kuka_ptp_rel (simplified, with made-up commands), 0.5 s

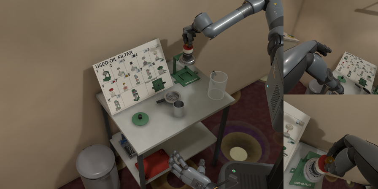R joints 19 106 -26 128 62 -83 107, 494 -450 993, 1 0 -100, 45 -89 1, 20, tips 17 28 123, 25 63 124, 6 65 124, -14 43 56. L joints -31 59 7 112 -19 37 132, 456 296 991, 23 -92 -31, -92 -10 -37, 96, tips 17 13 122, 29 -106 123, 6 -107 125, -18 -107 121. Torso joints 613. Base. Camera 478 924 1978, 15 -69 -71, -99 -16 -6

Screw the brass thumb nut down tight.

R: PTP_REL {A1 0.24, A2 -0.59, A3 -0.08, A4 -0.23, A5 -0.26, A6 -0.46, A7 -0.24}
R: GRIP(27.4)
R: SET_thumb({thumb_x -1.2, thumb_y -18.3, thumb_z 4.3})
R: SET_index({index_x 0.7, index_y 11.0, index_z 2.5})
R: SET_middle({middle_x 0.0, middle_y 11.8, middle_z 3.0})
L: PTP_REL {A1 0.26, A2 0.07, A3 -0.20, A4 -0.22, A5 0.04, A6 -0.01, A7 0.03}
SET_base({forward 0.0, left 0.0, turn_left -0.05})
